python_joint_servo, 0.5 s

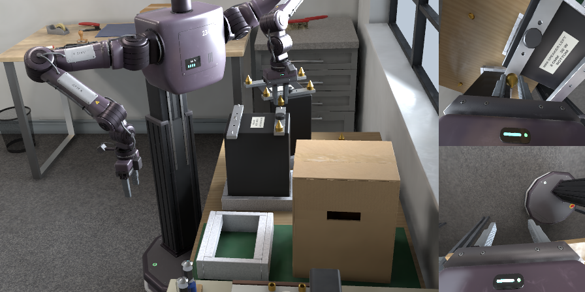R joints 78 113 -120 137 -55 -25 -115, 180 -369 850, 0 1 -100, -63 77 0, 70. L joints 131 49 -122 134 -72 19 145, 350 181 1044, 0 0 -100, -44 -90 0, 25. Torso joints 770. Base. Camera 1626 -1106 1790, -70 55 -45, 64 77 -7
right.servo_j([1.361, 1.969, -2.102, 2.385, -0.962, -0.436, -2.004])
right.gripper.move(0.070)
left.servo_j([2.291, 0.849, -2.137, 2.347, -1.253, 0.327, 2.529])
left.gripper.move(0.025)
torso.move(0.770)
base.move(0.000, 0.000, 0.000)

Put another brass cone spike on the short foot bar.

right.servo_j([1.361, 1.970, -2.102, 2.385, -0.961, -0.436, -2.005])
left.servo_j([2.255, 0.844, -2.153, 2.347, -1.234, 0.280, 2.531])
left.gripper.move(0.000)
